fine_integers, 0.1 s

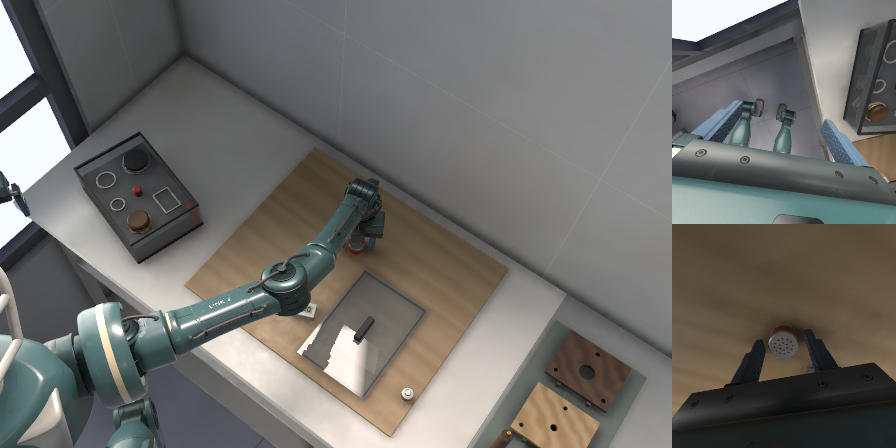R 246 -771 829, 0 0 -100, -47 -88 0, 55. L 463 -42 1028, 0 0 -100, 0 -100 0, 110. Base. Camera -525 -370 2386, 46 -21 -86, -36 -93 3
24577,-77078,82913,-30451,7559,27,5482,46286,-4157,102789,31414,3,7,11000,0,0,0

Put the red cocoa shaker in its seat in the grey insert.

24577,-77074,82918,-30457,7557,8,3382,46289,-4153,102788,31414,4,6,11000,0,-16,-1
